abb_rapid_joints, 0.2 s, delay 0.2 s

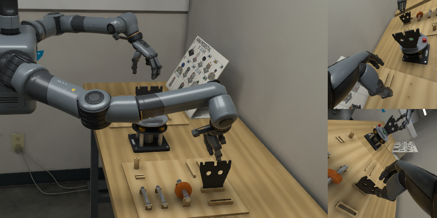R joints 60 59 -37 54 107 -85 -93, 678 -383 1006, 28 0 -96, -1 100 0, 27, tips 16 25 123, 25 68 124, 6 68 125, -13 40 67. L joints 44 80 -34 122 84 -63 13, 557 206 1074, -1 0 -100, -78 63 1, 75, tips 17 -1 123, 28 -92 125, 6 -92 124, -13 -40 67. Torso joints 672. Base. Camera 171 -1664 1723, 23 89 -39, 97 -22 6
T_ROB_R: MoveAbsJ [59.5,58.7,-37.0,53.7,107.4,-84.7,-93.5], vmax, fine, tool0;
T_ROB_R: g_MoveTo 26.9;
T_ROB_R: Set_thumb [16.4,25.0,123.3];
T_ROB_R: Set_index [25.5,68.4,124.5];
T_ROB_R: Set_middle [5.6,68.3,124.6];
T_ROB_R: Set_ring [-13.1,40.2,66.5];
T_ROB_L: MoveAbsJ [43.9,79.8,-33.5,122.1,84.0,-62.6,13.0], vmax, fine, tool0;
T_ROB_L: g_MoveTo 75.1;
T_ROB_L: Set_thumb [16.5,-0.8,123.3];
T_ROB_L: Set_index [27.7,-92.4,124.7];
T_ROB_L: Set_middle [5.6,-92.3,124.4];
T_ROB_L: Set_ring [-13.1,-40.2,66.6];
Set_torso [672.0];
Set_base [0.0,0.0,0.0];

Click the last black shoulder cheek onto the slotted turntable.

T_ROB_R: MoveAbsJ [58.2,57.0,-39.5,51.3,108.4,-81.6,-96.9], vmax, fine, tool0;
T_ROB_R: g_MoveTo 13.3;
T_ROB_R: Set_thumb [17.1,31.7,123.3];
T_ROB_R: Set_index [25.2,61.3,124.5];
T_ROB_R: Set_middle [5.6,59.4,124.7];
T_ROB_R: Set_ring [-13.2,40.2,66.4];
T_ROB_L: MoveAbsJ [44.1,79.9,-33.3,122.1,84.3,-62.8,12.9], vmax, fine, tool0;
T_ROB_L: g_MoveTo 75.8;
T_ROB_L: Set_thumb [16.6,-0.8,123.3];
T_ROB_L: Set_index [27.4,-92.6,124.7];
T_ROB_L: Set_middle [5.6,-92.5,124.4];
T_ROB_L: Set_ring [-13.2,-40.2,66.7];
Set_torso [669.5];
